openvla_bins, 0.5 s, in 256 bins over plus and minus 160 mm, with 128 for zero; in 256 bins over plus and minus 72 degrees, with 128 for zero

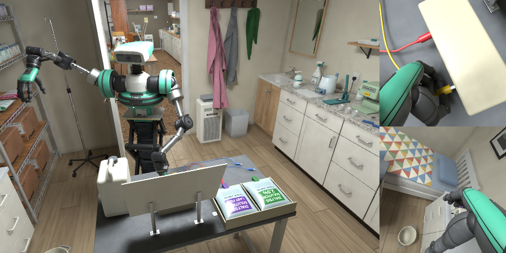R -769 -154 1156, 2 88 47, -9 47 -88, 96, tips 15 -12 123, 21 106 124, 4 106 125, -13 107 122, -28 104 102. L -155 379 1266, -41 91 1, -81 -36 -46, 1, tips 17 -35 105, 19 -58 108, 7 -45 63, -10 -43 56, -22 -42 51. Base. Camera 1754, -2 -89 -46

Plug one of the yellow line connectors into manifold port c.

128 128 128 128 128 128 255 128 128 128 128 128 128 128 128 128 128 128 128 128 128 128 130 132 121 134 118 124 0 129 127 128 128 129 127 128 128 128 128 128 128 128 128 128 128 128 128
